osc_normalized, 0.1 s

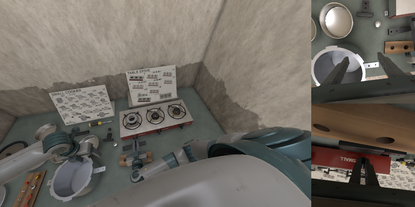R 427 23 51, 91 -11 -39, 11 99 0, 11. L 378 281 185, 0 -1 -100, -11 -99 0, 90. Base. Camera 125 -24 852, 58 -22 -78, -35 -94 0

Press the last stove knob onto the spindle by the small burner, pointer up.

[0.032, -0.005, 0.000, 0.000, 0.000, 0.000, 0.99, 0.000, 0.000, 0.000, 0.000, 0.000, 0.000, -0.40, 0.000, 0.000, 0.000]
